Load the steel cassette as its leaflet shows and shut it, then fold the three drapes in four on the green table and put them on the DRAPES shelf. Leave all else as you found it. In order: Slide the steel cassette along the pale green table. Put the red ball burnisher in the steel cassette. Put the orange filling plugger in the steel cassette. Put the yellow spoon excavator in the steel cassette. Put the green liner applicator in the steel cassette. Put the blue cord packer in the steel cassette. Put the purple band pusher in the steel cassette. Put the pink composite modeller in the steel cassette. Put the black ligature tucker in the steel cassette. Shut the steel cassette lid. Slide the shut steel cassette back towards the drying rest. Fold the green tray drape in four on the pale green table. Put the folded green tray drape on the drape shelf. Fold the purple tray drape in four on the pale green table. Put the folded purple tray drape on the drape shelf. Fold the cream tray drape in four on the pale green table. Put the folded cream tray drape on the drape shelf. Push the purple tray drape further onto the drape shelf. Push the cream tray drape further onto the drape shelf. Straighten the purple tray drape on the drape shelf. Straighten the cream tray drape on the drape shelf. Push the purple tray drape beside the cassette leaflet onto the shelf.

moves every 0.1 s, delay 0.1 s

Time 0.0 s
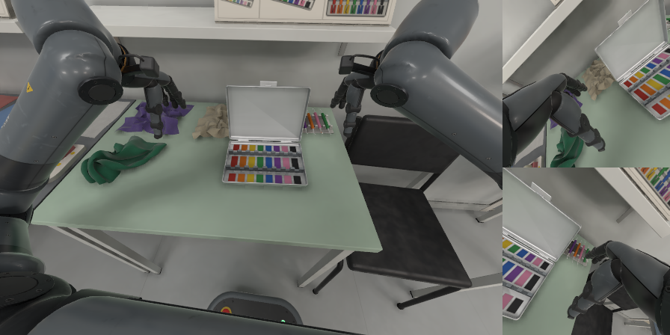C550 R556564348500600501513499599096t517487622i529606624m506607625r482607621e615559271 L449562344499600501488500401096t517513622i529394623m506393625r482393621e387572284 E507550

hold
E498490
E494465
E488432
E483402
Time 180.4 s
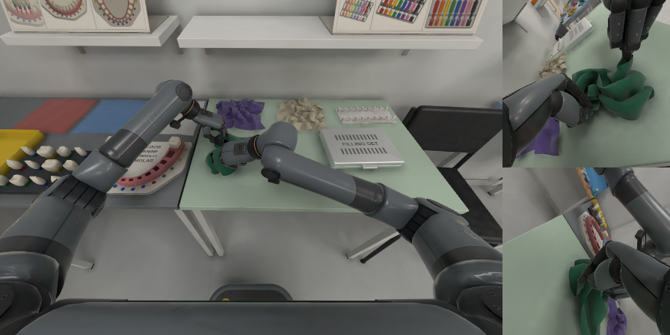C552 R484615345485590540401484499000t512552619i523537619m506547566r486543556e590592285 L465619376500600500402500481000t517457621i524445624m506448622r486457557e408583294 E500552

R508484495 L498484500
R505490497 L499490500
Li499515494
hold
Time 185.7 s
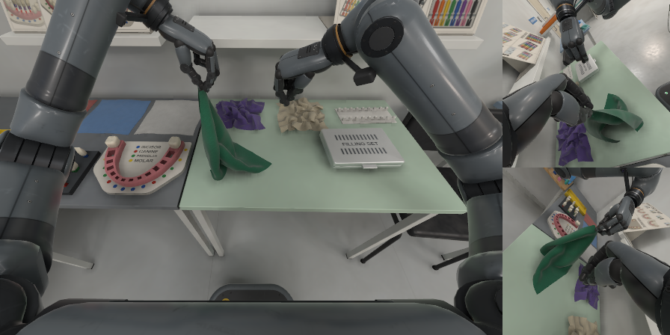C552 R520561352495597526403488523000t510545623i523544620m506546567r487541561e605566289 L468556360500600500401500489000t516457622i524446624m506449623r486457557e405560301 E500552

hold
hold
hold
Rt497497500m500499502
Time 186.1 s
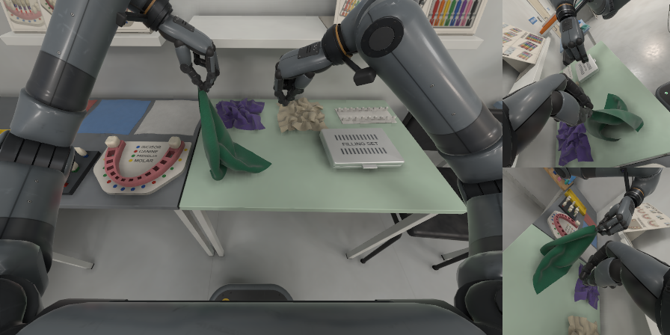C552 R520561352495597526403488523000t510544624i524547621m506545567r487541561e605566289 L468556360500600500401500489000t516457622i524446624m506449623r486457557e405560301 E500552

Rt498489502i501517505m500498510
Rt498472502i503535506m500507535r500499501
Rt501453498i505549502m500533552r500499503
Rt499458496i504541497m500559545r500499505
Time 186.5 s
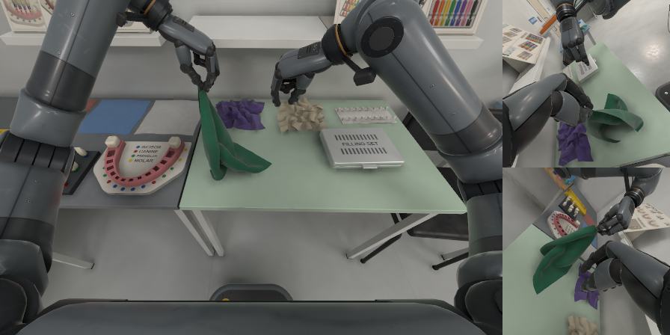C552 R520561352495597526403488523015t508527626i526572627m506545590r487541562e605566289 L468556360500600500401500489000t516457622i524446624m506449623r486457557e405560301 E500552

Rt502471495i503525496m500549523
Rt505484496i501511497m500528504
Rt506492499m500514499
Rt505497500
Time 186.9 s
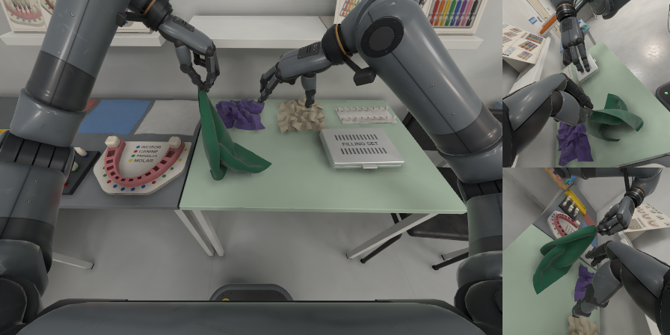C552 R520561352495597526403488523096t511489621i529606623m506599625r487540566e605566289 L468556360500600500401500489000t516457622i524446624m506449623r486457557e405560301 E500552

Rm500506500
R500498500t502500500 L500497500e497496498
R500492500e498494501 L500492500e498489499
R500485499t501499500e499487501 L500485499e499484499
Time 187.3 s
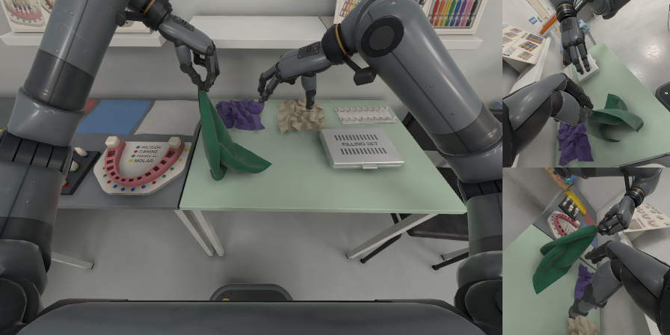C552 R520561352495597526403489523096t515487621i529604624m506607625r487540566e605566289 L468556360500600500401500489000t516457622i524446624m506449623r486457557e404560301 E500552

R500479499e499481501 L500479499e500480500
R500474499i500502499e499477502 L500474499e501477501
R500475500e499476502 L500474500e501477501
R500479500t501501500e500479501 L500478500e500479500
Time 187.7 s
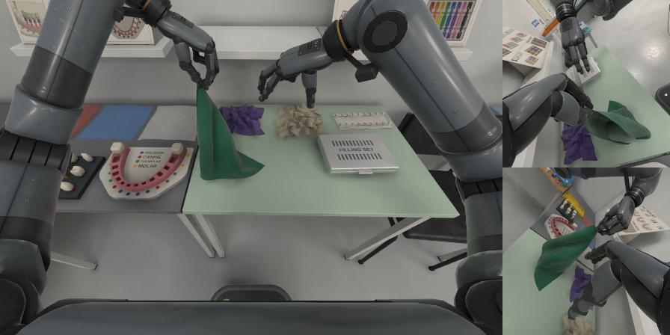C552 R520559352495597526403488523096t516487621i529603624m506607625r487540566e604567290 L468554360500600500401500489000t516457622i524446624m506449623r486457557e404560302 E500552

R500482500e500481500 L500482500e500482500
R500482500t501500500e500482500 L500482500e500482500
R500482500e500482500 L500483500e500482500
R500482500e499482500 L500483500e500483499
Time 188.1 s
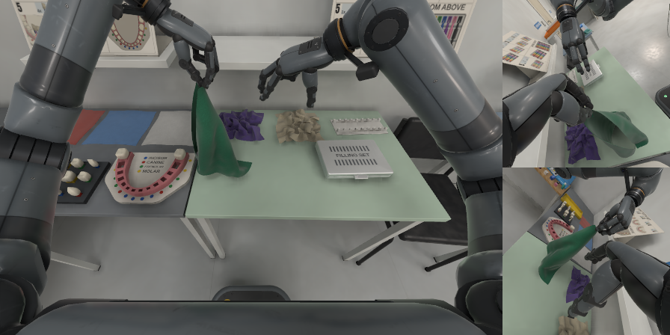C552 R520559352495597526403489523096t517487622i529602625m506607625r487540566e604566290 L468554360500600500401500489000t516457622i524446624m506449623r486457557e405559302 E500552

R500480500e499480500 L500480500e500480500
R500479500e500479500 L500479500e500479500
R500481499e500480500 L500481499e499481499
R500487500e501483498 L500487499e498484498
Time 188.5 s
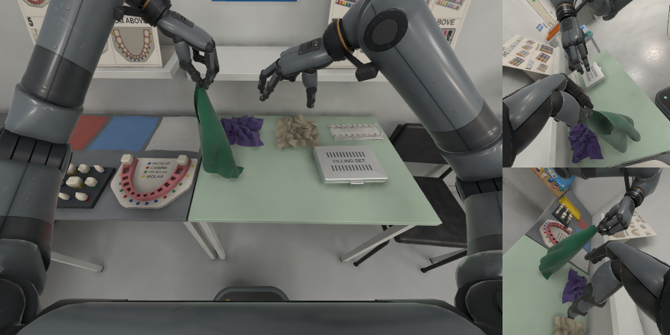C552 R520559352495597526403488523096t517487622i529602625m506607625r487540566e604567290 L468554360500600500401500489000t516457622i524446624m506449623r486457557e405559302 E500552

R500494500 L500494500
hold
hold
hold
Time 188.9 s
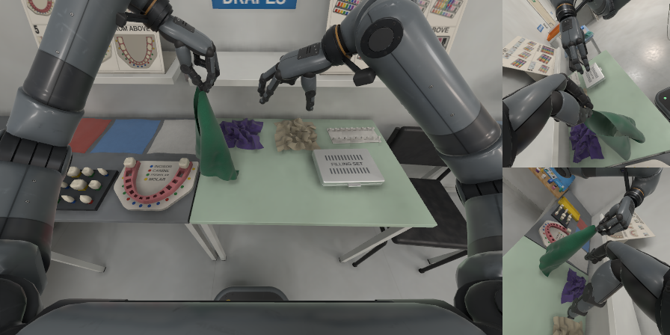C552 R520561352495597526403488523096t517487622i529602625m506607625r487540566e604566289 L468556360500600500401500489000t516457622i524446624m506449623r486457557e404559301 E500552

hold
hold
hold
hold
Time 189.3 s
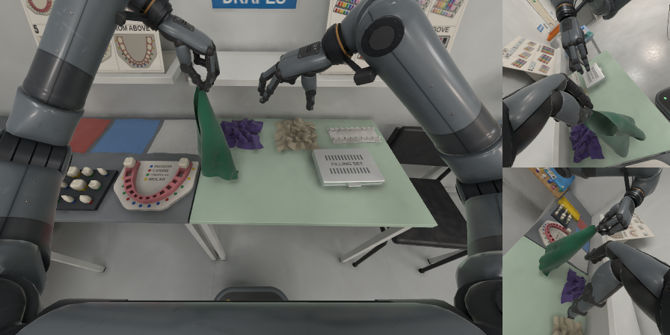C552 R520561352495597526403488523096t517487622i529602625m506607625r487540566e604566289 L468556360500600500401500489000t516457622i524446624m506449623r486457557e404559301 E500552

hold
hold
hold
hold
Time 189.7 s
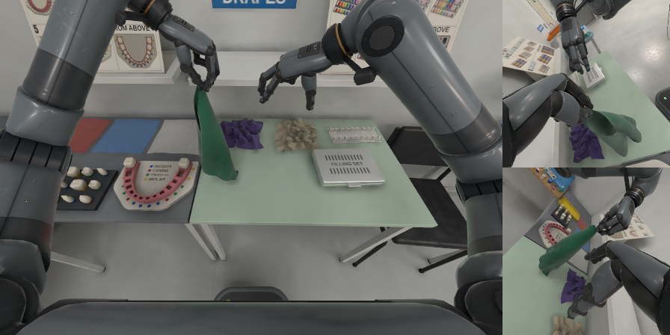C552 R520561352495597526403488523096t517487622i529602625m506607625r487540566e604566289 L468556360500600500401500489000t516457622i524446624m506449623r486457557e404559301 E500552

hold
hold
hold
hold
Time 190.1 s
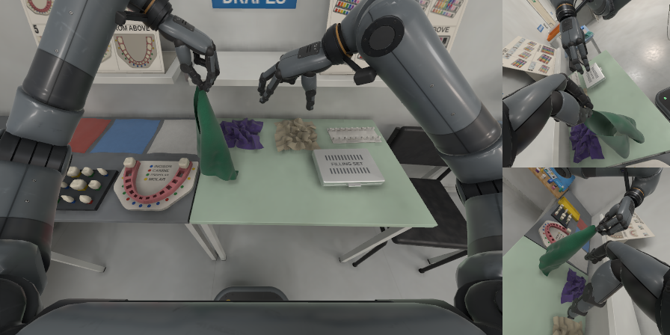C552 R520561352495597526403488523096t517487622i529602625m506607625r487540566e604566289 L468556360500600500401500489000t516457622i524446624m506449623r486457557e404559301 E500552

hold
hold
hold
hold
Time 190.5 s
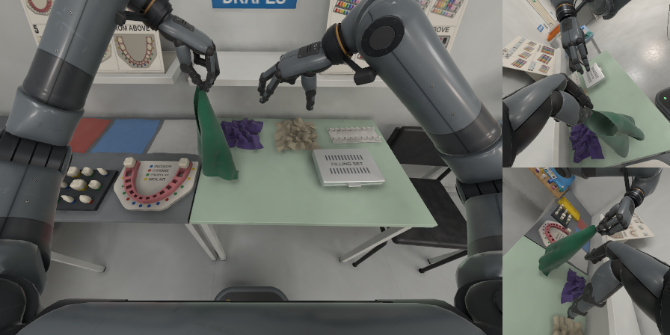C552 R520561352495597526403488523096t517487622i529602625m506607625r487540566e604566289 L468556360500600500401500489000t516457622i524446624m506449623r486457557e404559301 E500552

hold
hold
hold
hold
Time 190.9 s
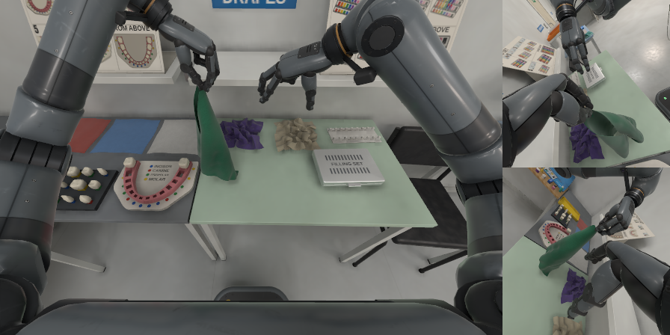C552 R520561352495597526403488523096t517487622i529602625m506607625r487540566e604566289 L468556360500600500401500489000t516457622i524446624m506449623r486457557e404559301 E500552

hold
hold
hold
hold
hold
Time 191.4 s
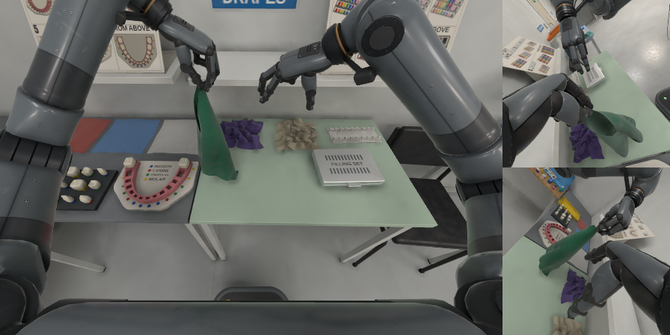C552 R520561352495597526403488523096t517487622i529602625m506607625r487540566e604566289 L468556360500600500401500489000t516457622i524446624m506449623r486457557e404559301 E500552

hold
hold
hold
hold
